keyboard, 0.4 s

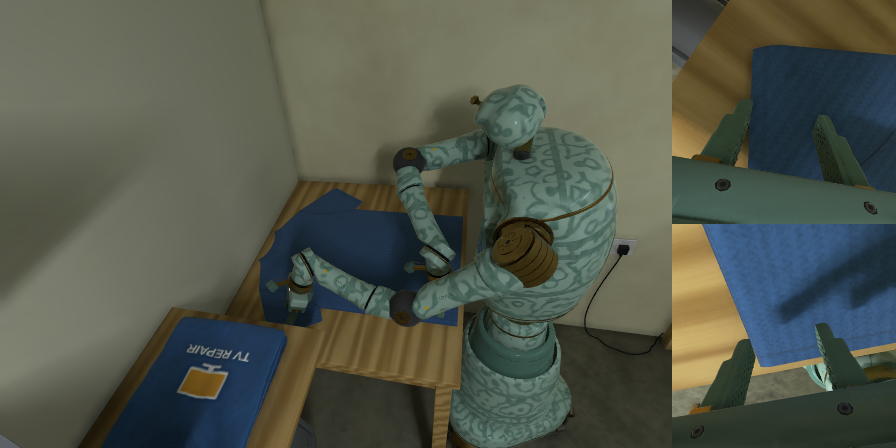R 187 999 773, 8 100 -3, 26 0 97, 55. L -264 995 781, -41 91 -5, -14 -1 99, 55. Base. Camera 1042, -8 64 76, 99 12 0

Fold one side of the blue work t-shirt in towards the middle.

R> d3 f16 j1 L> a10 f16 w5 q6 l2
